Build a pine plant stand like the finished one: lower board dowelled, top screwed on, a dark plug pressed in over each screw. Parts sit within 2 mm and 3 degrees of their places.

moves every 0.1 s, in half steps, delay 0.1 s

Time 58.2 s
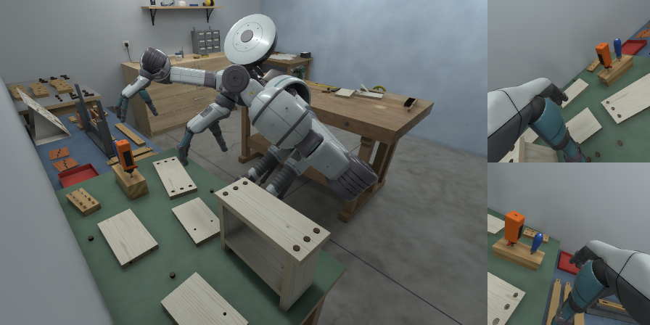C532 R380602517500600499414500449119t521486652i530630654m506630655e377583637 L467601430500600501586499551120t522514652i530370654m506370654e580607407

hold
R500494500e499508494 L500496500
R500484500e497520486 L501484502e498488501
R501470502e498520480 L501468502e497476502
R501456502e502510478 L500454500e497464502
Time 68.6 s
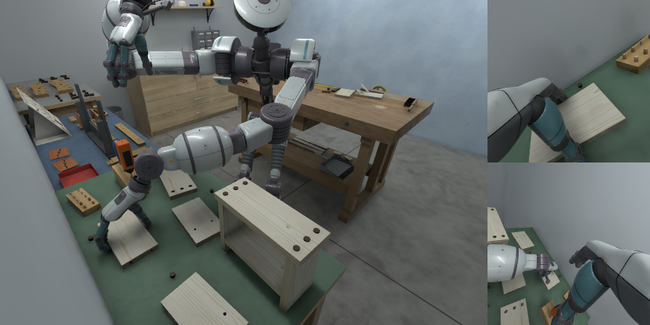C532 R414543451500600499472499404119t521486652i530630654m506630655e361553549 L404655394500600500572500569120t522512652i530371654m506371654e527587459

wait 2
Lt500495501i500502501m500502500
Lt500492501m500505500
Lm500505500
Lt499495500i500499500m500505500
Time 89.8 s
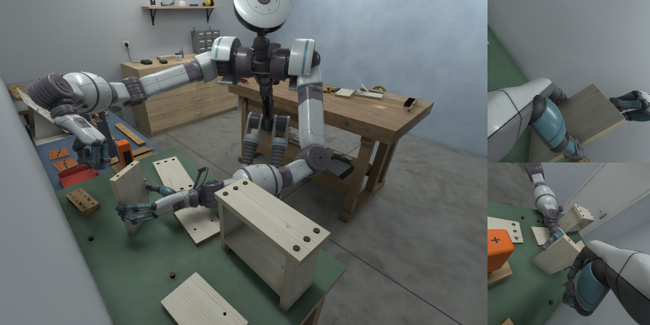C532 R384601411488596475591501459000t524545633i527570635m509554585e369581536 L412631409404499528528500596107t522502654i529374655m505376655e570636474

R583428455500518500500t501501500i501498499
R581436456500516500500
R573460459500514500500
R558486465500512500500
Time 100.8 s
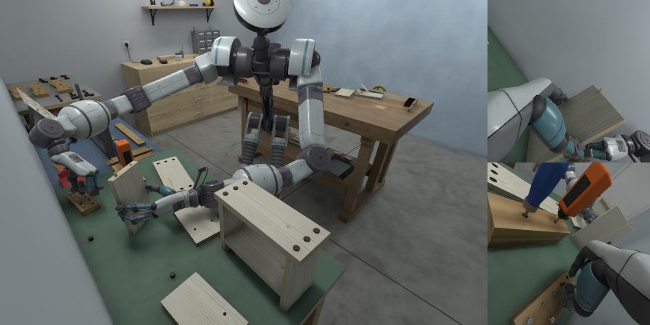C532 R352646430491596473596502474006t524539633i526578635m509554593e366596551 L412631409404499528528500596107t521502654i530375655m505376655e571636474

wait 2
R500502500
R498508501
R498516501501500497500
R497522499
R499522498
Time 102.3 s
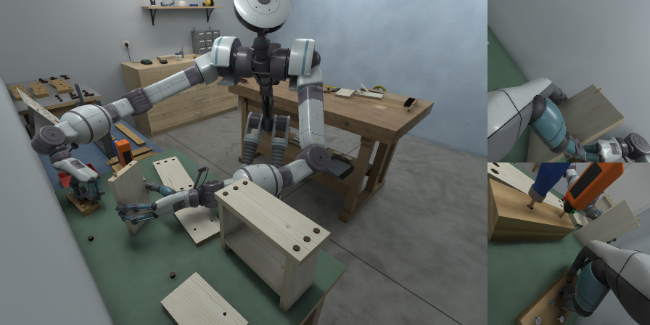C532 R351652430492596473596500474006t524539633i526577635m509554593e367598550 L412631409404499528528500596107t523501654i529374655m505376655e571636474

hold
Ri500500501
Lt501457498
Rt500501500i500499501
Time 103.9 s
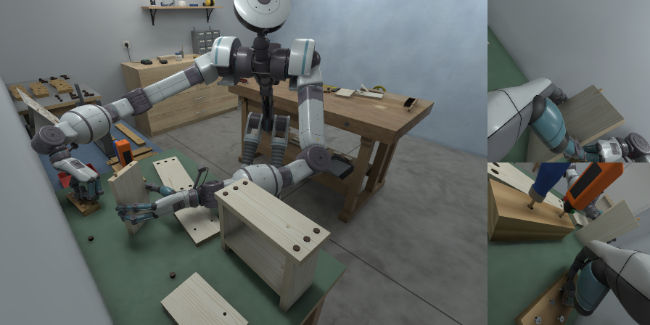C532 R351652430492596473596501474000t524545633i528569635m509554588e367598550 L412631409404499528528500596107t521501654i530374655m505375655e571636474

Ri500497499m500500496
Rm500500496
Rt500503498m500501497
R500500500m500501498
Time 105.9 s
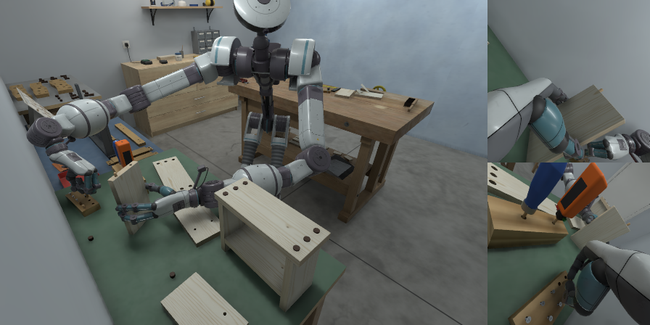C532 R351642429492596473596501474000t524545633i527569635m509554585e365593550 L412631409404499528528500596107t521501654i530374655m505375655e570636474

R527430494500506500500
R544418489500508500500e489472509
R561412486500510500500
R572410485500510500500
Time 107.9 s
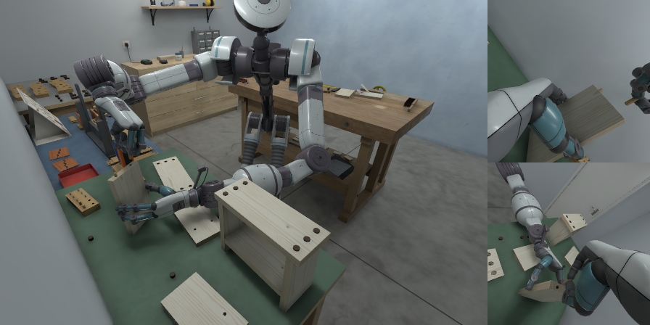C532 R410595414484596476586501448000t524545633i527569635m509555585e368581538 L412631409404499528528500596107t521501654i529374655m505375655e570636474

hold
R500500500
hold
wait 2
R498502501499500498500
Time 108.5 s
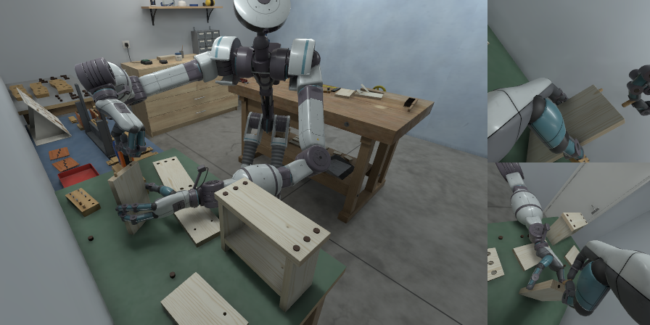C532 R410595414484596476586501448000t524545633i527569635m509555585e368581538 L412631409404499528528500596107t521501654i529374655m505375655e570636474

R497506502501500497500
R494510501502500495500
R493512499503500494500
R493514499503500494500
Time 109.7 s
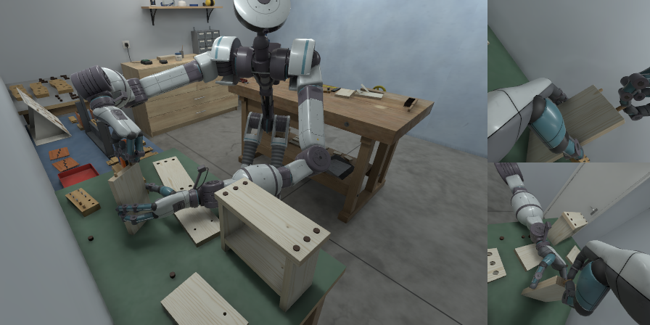C532 R408600414489597477586498448000t524545633i527569635m509555585e368584539 L412631409404499528528500596107t521501654i529374655m505375655e570636474

R500504500
hold
Rt500502499
Rt500503499m500500499
Ri501497499
Rm500501498
Rm500501498
Ri500498499
Rt500501500i500499500m500499501
Rt500499500i500501500
hold
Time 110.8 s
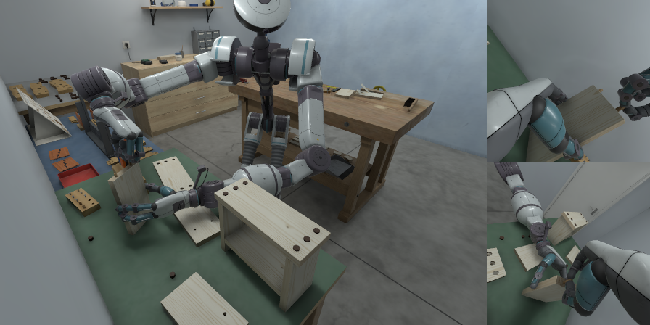C532 R408600414489597477586498448000t524544633i528569635m509554583e368584539 L412631409404499528528500596107t521501654i529374655m505375655e570636474

Rt500499500i500501500
Rt500499500i500501500
Rt500497500i499503500
Rt501494500i499508500m500500503
Rt500496500i499506500m500500506
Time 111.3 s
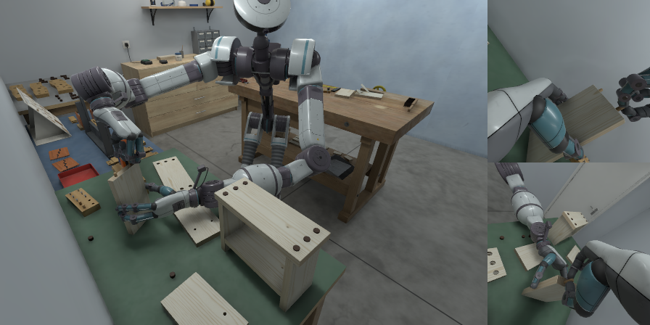C532 R408601414489597477586498448001t524542633i527572635m509554584e368584539 L412631409404499528528500596107t521501654i529374655m505375655e570636474

Rm500500507
Rm500500505
R501496502t500501500m500500503
R501492502m500500502
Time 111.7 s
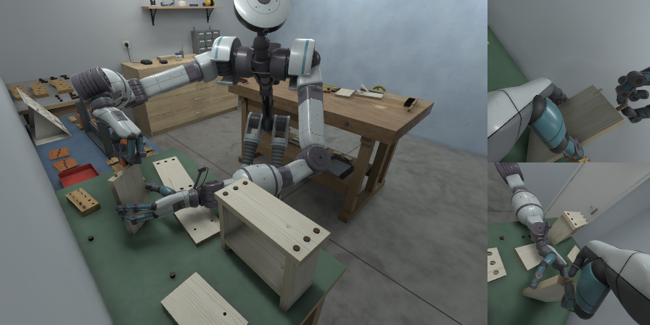C532 R408601414489597477586498448006t524539633i527577635m509554591e368584539 L412631409404499528528500596107t521501654i529374655m505375655e570636474

R500486500501500497500
R503480498505498497500
R506480494515498494500
R511484491522500490500
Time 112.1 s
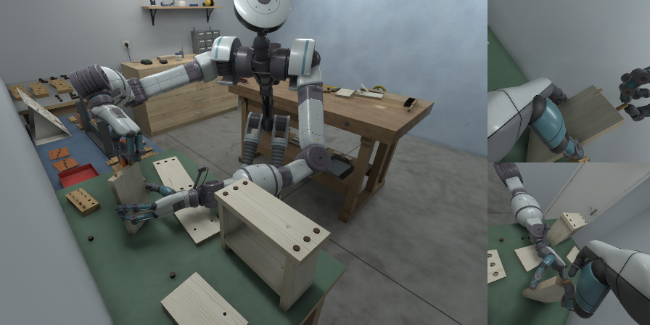C532 R409598414491597480586497449005t524539633i527577635m509554593e369583536 L412631409404499528528500596107t521501654i529374655m505375655e570636474

R513494490525500488500
R513504490524500489500
R510510494518500492500
R505518497
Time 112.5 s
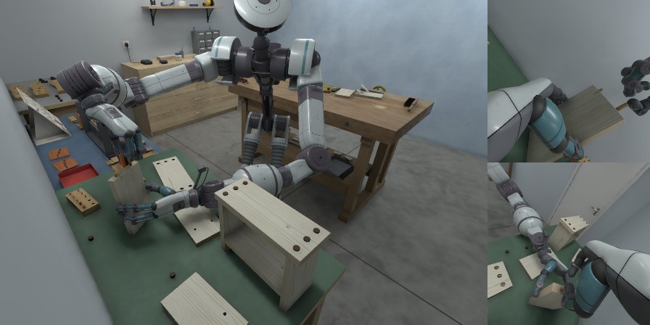C532 R411597413499600496586499448005t524540633i527577635m509554593e374581528 L412631409404499528528500596107t521501654i529374655m505375655e570636474

R502522499503500498500
R501526502t500499501
R501530502e497508506
R500536500t499497503 Lt506457499i500524504
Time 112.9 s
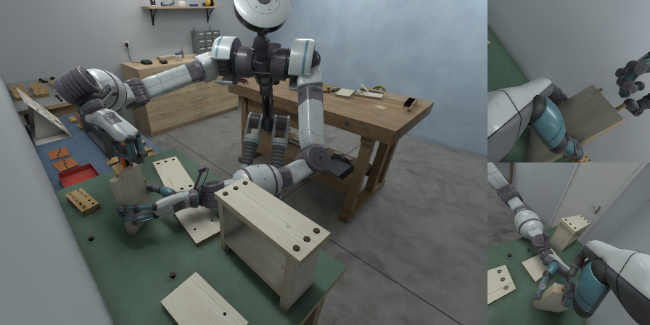C532 R412600413500600499586499448003t525542630i527577635m509554593e375582528 L412631409404499528528500596107t519501654i528374655m505375655e570636475

R499540498t499496504
R499546498t499495505
R499548498t499494506
R500550500t499492508
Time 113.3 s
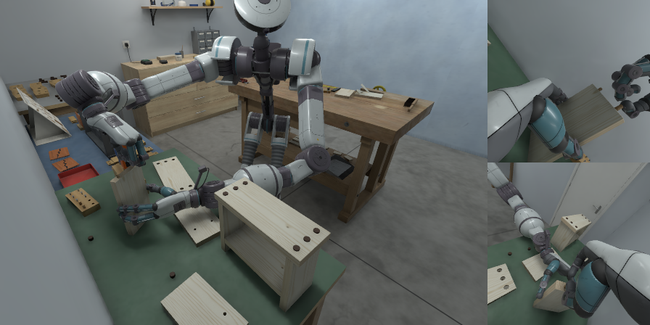C532 R412602413500600499586499448001t524544628i527577635m509554593e375583528 L413631409404499528528500596107t520500654i528373654m505375655e570637475

R499548498t499491510
R499546498t500489511
Rt500488512
Rt500486513
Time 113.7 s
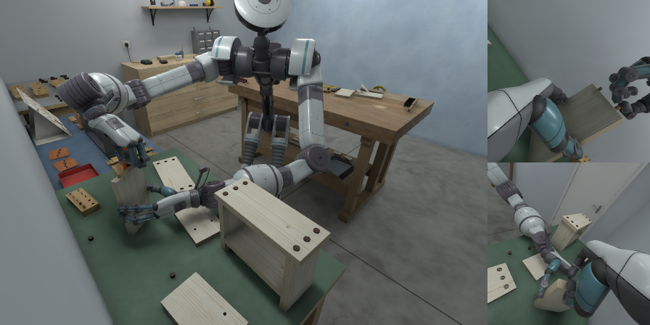C532 R412603413500600498586499448000t524545627i527577635m509554593e375583528 L413631409404499528528500596107t519500654i528373654m505374655e570637475

Rt500485514
Rt500484514
Rt500484513
Rt500483512 Lt508458499i500526505m501521500
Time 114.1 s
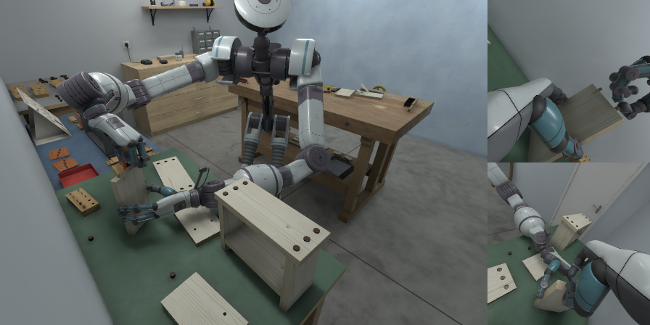C532 R412603414500600498586499448003t524542631i527577635m509554593e375583528 L413631409404499528528500596107t519500654i528373654m505374655e570637475

R498548497t500490508i500499501
R496542498t500499504i500496501
R496534498t500500502i500495500
R496518498i500494500
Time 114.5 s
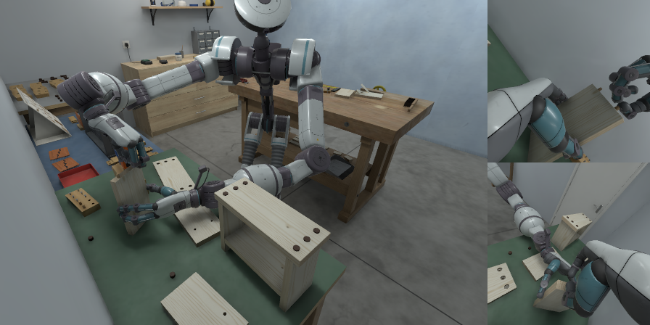C532 R412603413499600499586500448000t524545629i527574636m509554593e375583528 L413631409404499528528500596107t520500654i528373654m504374655e570637475

R499496498t500498504i501495500
R499474498t500499504i501495500
R503454498t500502503i501495500
R517436497t500504501e502466487
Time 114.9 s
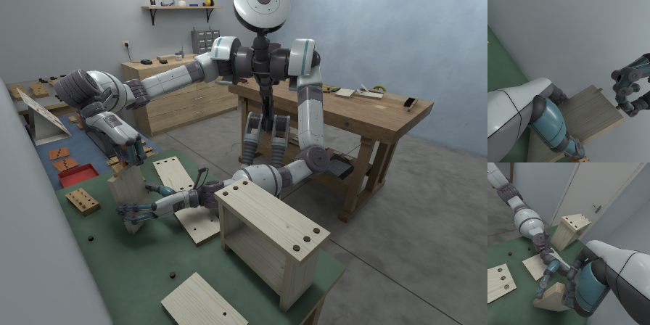C532 R412597413500600499586499448000t524544633i528566636m509554593e375581527 L412631409404498528528500596107t524501654i529374655m504376655e570636474

R534428495t500505500 Lt501457498i499525504m502518500
R559430490499498503500t500505500 L500496500
R580438482t500505500 L500488500
R596448478500498500500t500501499i500498499 L501472502
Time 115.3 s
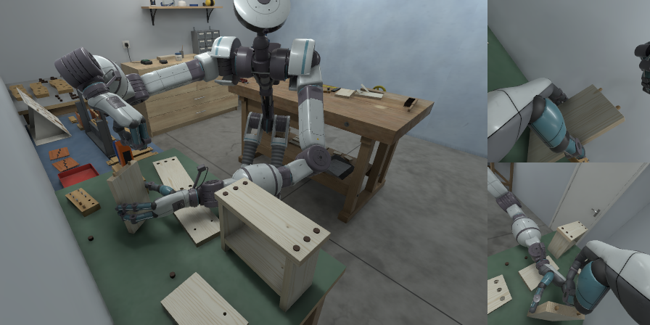C532 R425583410500600499586500449000t524549634i528566636m509554593e378574521 L412629409404498528528500596106t524501654i529374655m505376655e571635473

R604454476t500501498i500497498m500500497 L502460508499502498500
R608462476m500500496e542476449 L504454519494508494500t500457498
R608464476500498500500m500500496e545474449 L505458534489512488500
R605468478m500500496e548478450 L508466546482518485500
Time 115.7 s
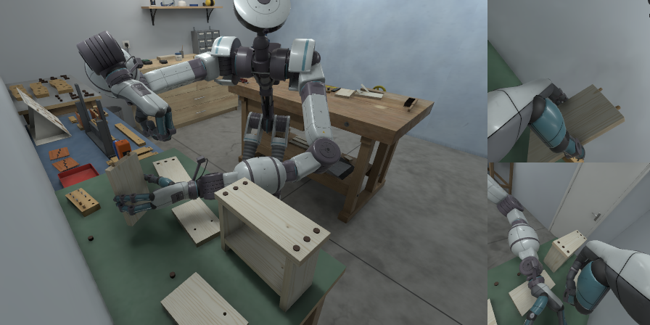C532 R447575405500600499587500450000t524548633i528565635m509554588e387570510 L412621414406505533533504594107t522501654i529374655m505375655e577618462

R597470480e546482456 L510472554478522482500
R580474482e539484464 L511484560477524479500
R561476486m500500499e531486473 L509480557476524477500
R537484493 L511488556475524475500
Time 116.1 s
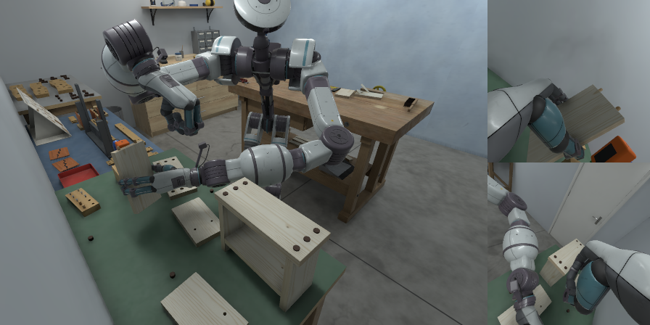C532 R461570402500600499587500450000t524548633i528565635m509554586e396566502 L415618424413522544547512588107t522501654i529374655m505375655e583603455

R521492497 L511490551475522475500
R506496499 L513494548474522474500
R503498501 L514496545474522474500
L516500541474522474500e502426483
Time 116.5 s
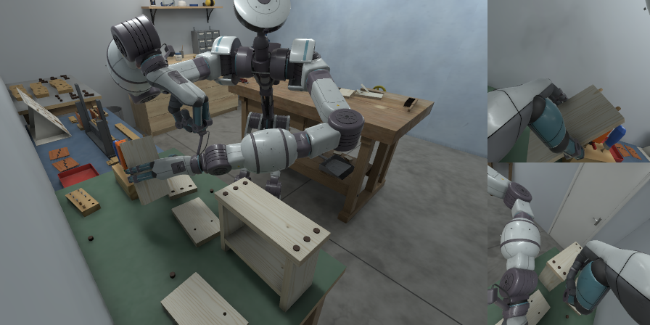C532 R464569401500600499587500450000t524548633i528565635m509554586e397565501 L418618434426545550562517577107t522501654i529374655m505375655e585585450

R500500500500498500500 L516500537474520474500e497426486
L519500533474520474500t500457498i500524504m502519500e496422489
L519502530474518474500
L522506527474518474500
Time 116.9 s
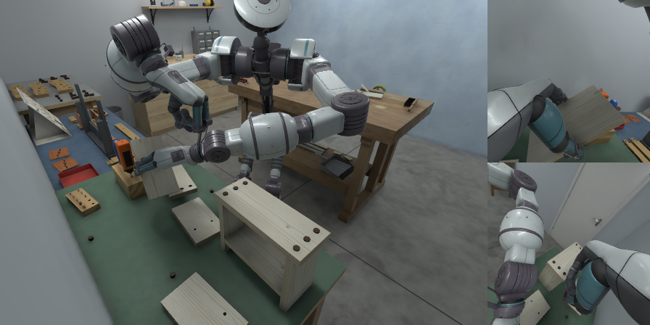C532 R464569401500600499587500451000t524548633i528565635m509554586e397565501 L423620442445568548576517563107t521501654i529374655m505375655e585569447

L524506526473516472500
L525508520473516472500
Ri500499499 L523506517471514473500
L526510513471514473500e476424502
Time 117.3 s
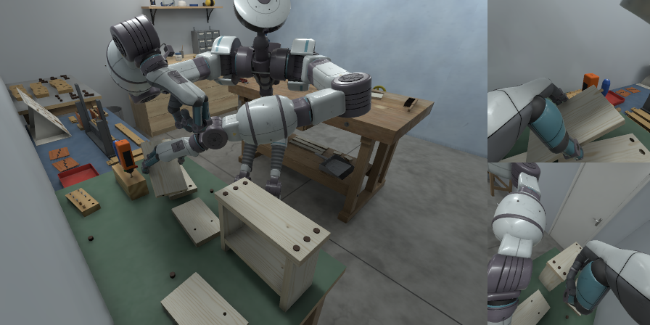C532 R464569401500600499587500451000t524548633i528565635m509554586e397565501 L428622445462584539584514553107t520501654i530374655m506375655e582554447

L526506509471512473500
L526506506471510473500
L527508503471510473500t503456498
L530508499470510471500
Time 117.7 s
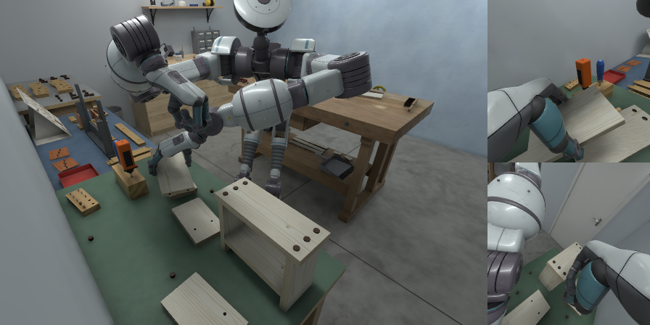C532 R464569401500600499587500451000t524548633i528565635m509554586e397565501 L435625446481596523590507544107t521501654i530374655m506375655e578540448

L529508495470508471500
L527504494469508474500e468438513
L528504489469506474500
L527504487467506475500
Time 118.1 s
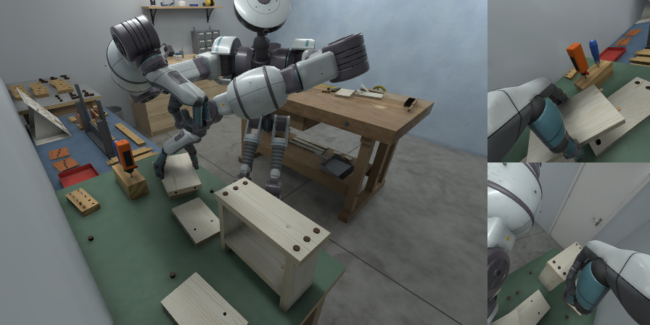C532 R464569401500600499587500451000t524548633i528565635m509554586e397565501 L441626443500600502592499538107t521501654i530374655m506375655e572528450

L529504486466504473500
L529502482466504473500
L528500480467502475500e461456517
L527500478466502476500e460458518
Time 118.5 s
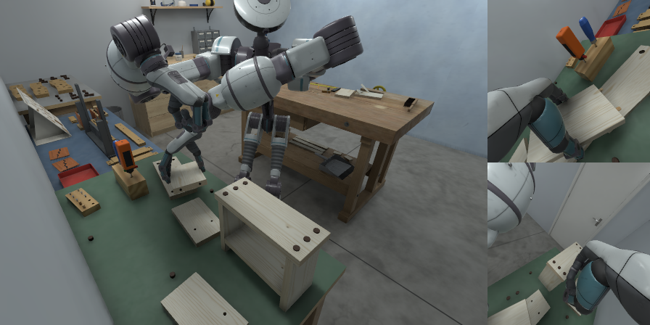C532 R464569401500600499587500451000t524548633i528565635m509554586e397565501 L448627438518596479592491537107t522501654i530374655m506375655e566519453

L526498474466502476500e469478511
L525496472464502477500e476500502
L525496472465500479500e484516495
L524494470463500480500e485534490
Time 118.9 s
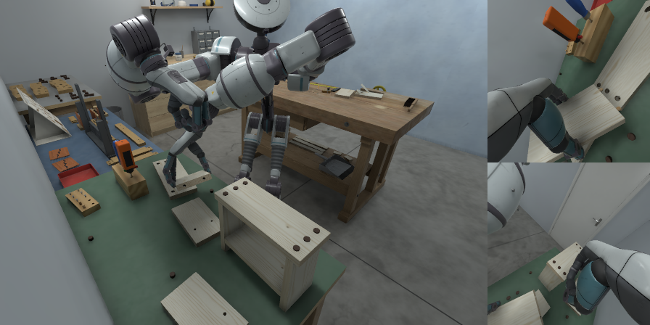C532 R464569401500600499587500451000t524548633i528565635m509554586e397565501 L455626430533582454591486540107t522501654i530374655m506375655e561518454

L523494468463498480500e489548485
L522494467463498480500e495558482
L521492468462498482500e491560484
L520490466461498483500e492558486
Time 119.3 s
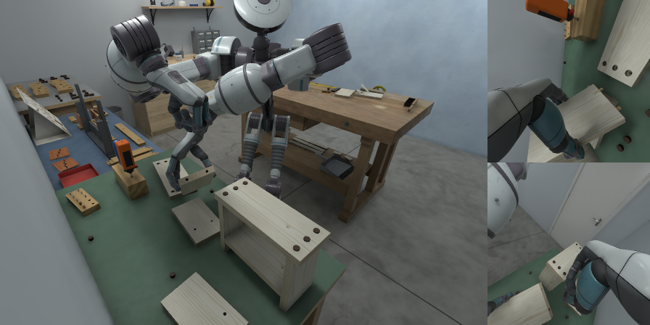C532 R464569401500600499587500451000t524548633i528565635m509554586e397565501 L460623423544562435588485545107t522501654i530374655m506375655e560529451

L518490467461498483500e489558488
L517490465461496483500e485548490
Re502502499 L517490465460496486500e484546493
L516490463461496488500e485548494
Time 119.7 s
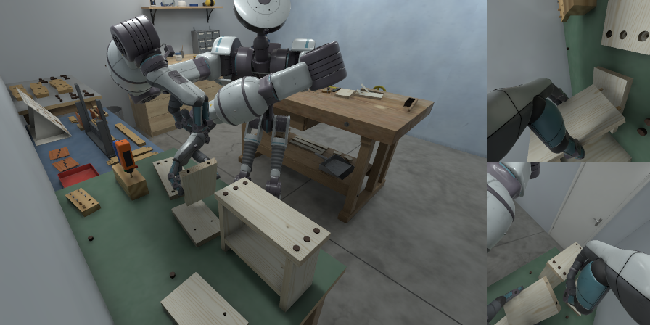C532 R464569401500600499587500451000t524548633i528565635m509554586e398566500 L463620416550541424586489550107t522501654i530374655m506375655e558539449

L515490462461496488500e490550494
L512496461462496489500e480544497
L508500461465496490500e483540498
L503502464468498493500e487546498
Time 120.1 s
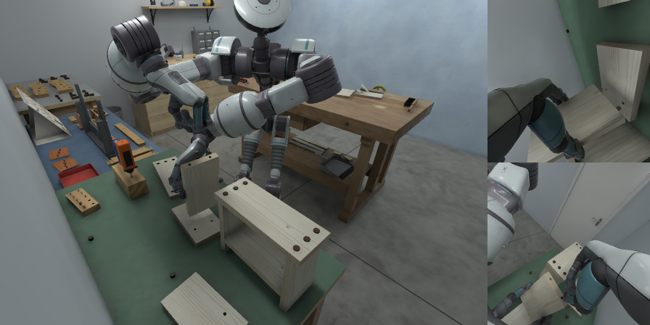C532 R464569401500600499587500451000t524548633i528565635m509554586e398566500 L466618407555517418584497555107t523501654i530374655m506375655e555548448

L502514476476498495500e498558497
L501524486486500496500e507564496
L501526493e512562498
L502530499e513556499
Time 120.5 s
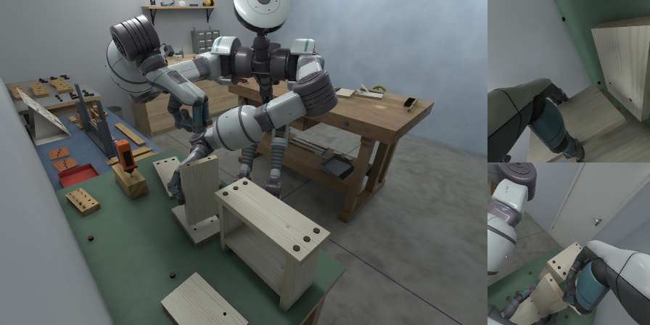C532 R464569401500600499587500451000t524548633i528565635m509554586e398566500 L466621404556506417583500556107t523501654i530374655m506375655e556560447

L502524499t500457498e507540501
L502514499e503524501
hold
Rt500501500
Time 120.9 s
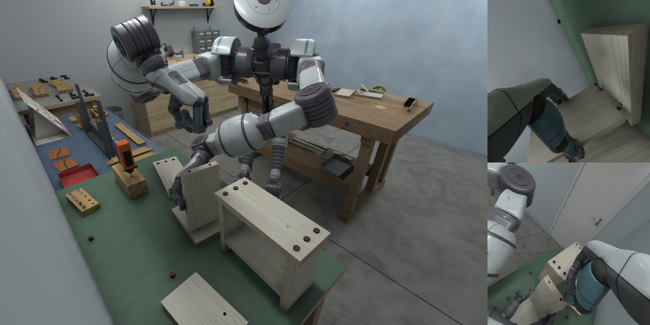C532 R464569401500600499587500451000t524548633i528565635m509554586e398566500 L467625403555506417583500556107t523501654i530374655m506375655e558566447

L500498500498500501500
hold
hold
hold
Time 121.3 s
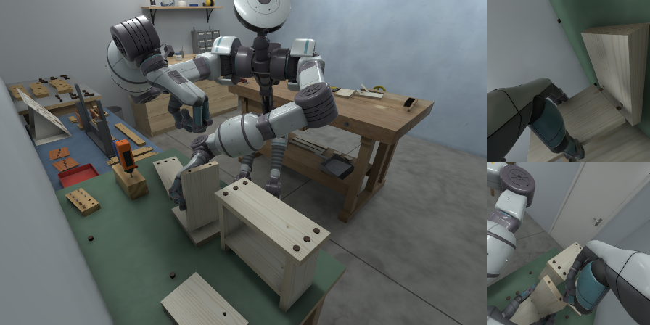C532 R464569401500600499587500451000t524548633i528565635m509554586e398566500 L467625403555506417583501556107t523501654i530374655m506375655e557566447

hold
hold
hold
hold
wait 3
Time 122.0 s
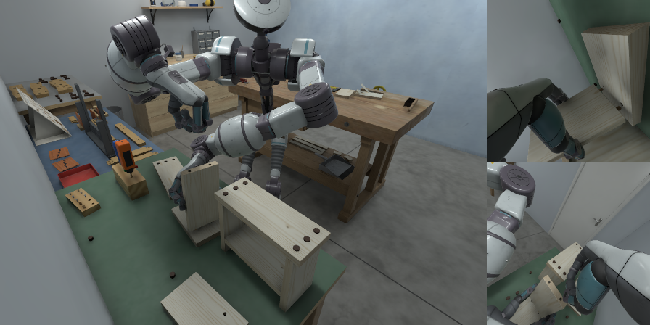C532 R464569401500600499587500451000t524548633i528565635m509554586e398566500 L466625403555506417583501556107t523501654i530374655m506375655e557566447

Lt499457498
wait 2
R500512500 L499500503
R500528500 L498500504499498498500
R498552501499502498500t500502499i500498499e486526512 L495502503
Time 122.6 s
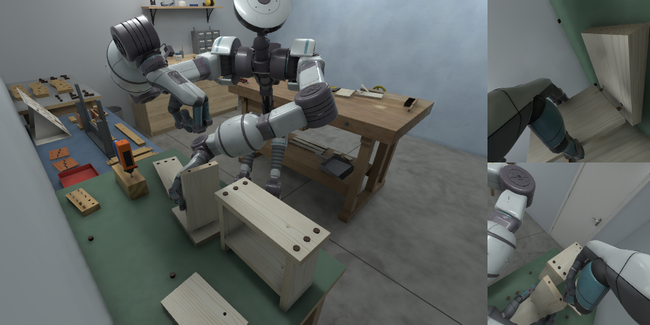C532 R464570401500600499587500451000t524548633i528565635m509554586e397567501 L466625404556506417583501556107t522501654i530374655m506375655e557566447

R496568500 L493502504501498497500
R494576501 L491502505500496496500
R498574501 L491500505
R498562501 L493500504499498498500
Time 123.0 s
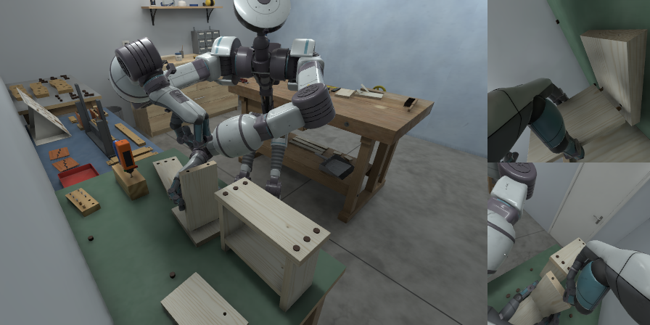C532 R463584401501600499587499450000t524548633i528565635m509554586e395575504 L465625404558504418582499558107t522501654i530374655m506375655e554567448

R498548501 L498500504
R501528502
R501518502
hold
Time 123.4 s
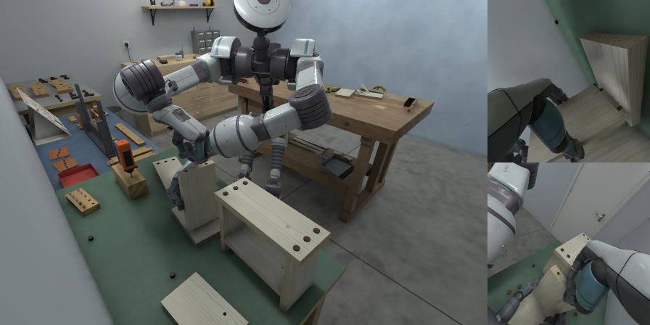C532 R463593401501600499587499451000t524548633i528565635m509554586e394580505 L464626405558504419581499558107t522501654i530374655m506375655e553567448

R500504500
hold
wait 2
L500500500500498500500
L499500498
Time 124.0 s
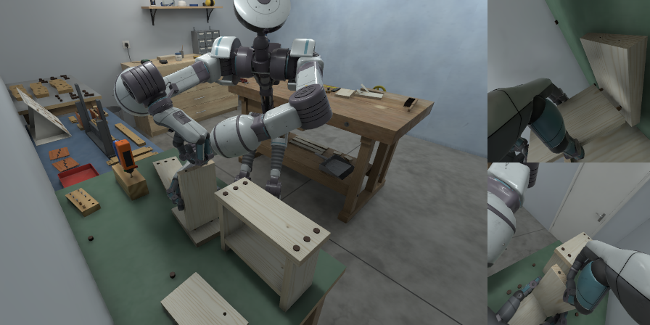C532 R463594401501600499587499451000t524548633i528565635m509554586e394580505 L465626405558504419581499558107t522501654i530374655m506375655e553568448

L499502498
Rt500501500 L499504498
L500506500
L498506501
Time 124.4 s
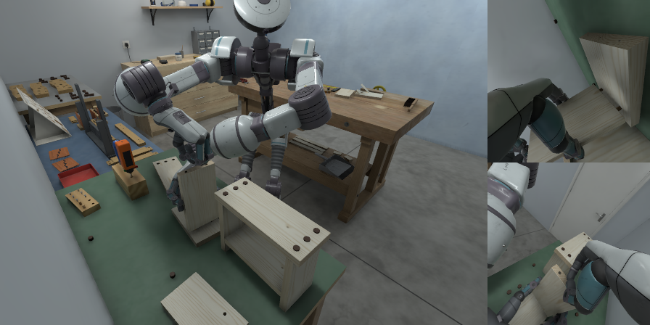C532 R463594401501600499587499451000t524548633i528565635m509554586e394580505 L464626405559504419581499559107t522501654i530374655m506375655e553568448

L499506503
L500506500
hold
L500504500
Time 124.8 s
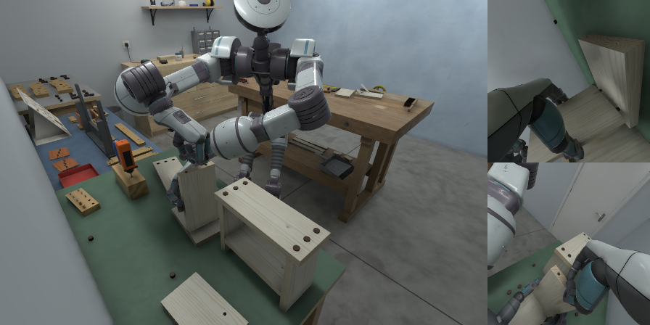C532 R463594401501600499587499451000t524548633i528565635m509554586e394580505 L464627405559504419581499559107t521501654i529374655m505375655e553569448

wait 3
R499504498
R499510498 L500504500
R500518500 L500506500
R500524500 L500508500
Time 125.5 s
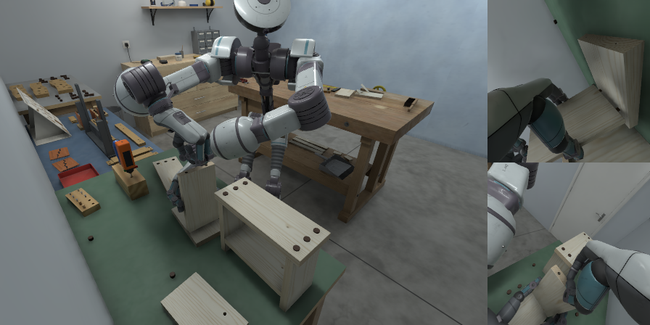C532 R463595401501600499587499451000t524548633i528565635m509554586e394581506 L464627405559504419581500559107t520501654i529374655m505375655e553569448

R498526501e493508508 L500508500
R499524498 L500510500
R499524498i500499500 L500510500t503457498
R499530498500500500500t501503499i501498500m500500499 L500510500
